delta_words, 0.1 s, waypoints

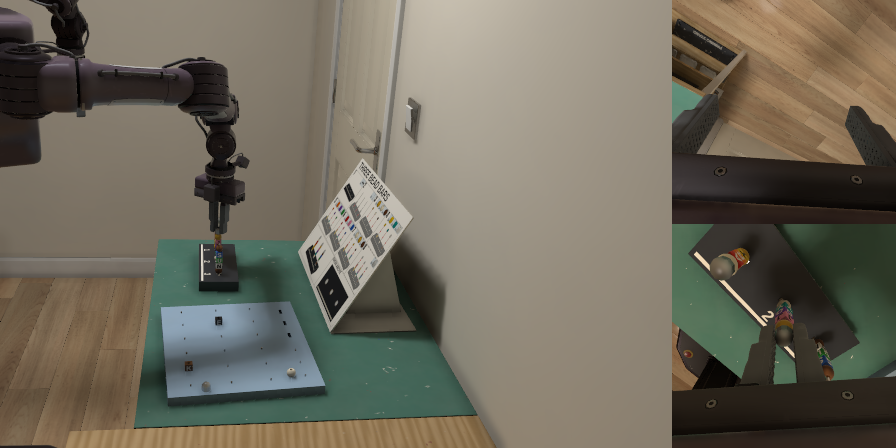R -225 646 1595, 0 100 0, 91 0 -41, 15. L -644 445 1842, 0 100 0, -61 0 79, 110. Base. Camera 764, 3 36 93, 100 -8 0

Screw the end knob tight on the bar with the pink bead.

R right 0 cw 15 close 5 L right 0 tipaway 0 B500501500
